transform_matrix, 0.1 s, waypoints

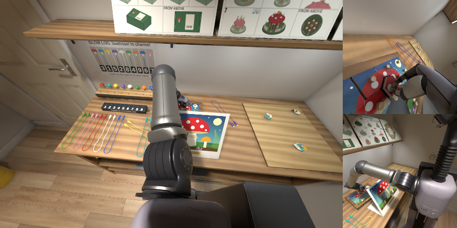R 17 -655 47, -4 -1 -100, -100 -8 4, 2, tips 13 29 104, 13 49 106, 5 38 55, -9 36 48. Base. Head -85 52. Camera 56 -78 682, 5 -61 -79, -100 -9 0
matrix: 0.076 -0.996 -0.043 0.017 -0.997 -0.076 -0.006 -0.655 0.003 0.044 -0.999 0.047; gripper: 0.002; thumb: 0.013 0.029 0.104; index: 0.013 0.049 0.106; middle: 0.005 0.038 0.055; ring: -0.009 0.036 0.048
base: 0.000 0.000 0.000
head: -1.484 0.909

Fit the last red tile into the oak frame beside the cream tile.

matrix: 0.077 -0.996 -0.042 0.017 -0.997 -0.076 -0.006 -0.655 0.003 0.043 -0.999 0.039; gripper: 0.000; thumb: 0.014 0.036 0.102; index: 0.014 0.040 0.104
head: -1.475 0.907
